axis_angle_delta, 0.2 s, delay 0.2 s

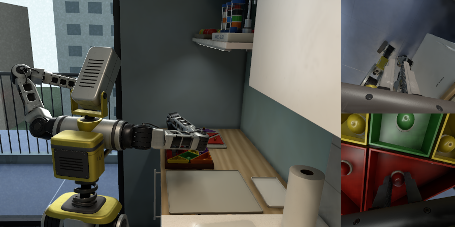R 480 -289 35, -1 -7 -100, -99 13 0, 24. L 321 159 220, 0 0 -100, 42 -91 0, 14. Base. Camera -997 -528 697, 95 17 -27, 19 -98 2

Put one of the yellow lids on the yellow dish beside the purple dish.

right position: 0.0 0.0 0.7; gripper: 3.1
base: 0.0 0.0 0.0
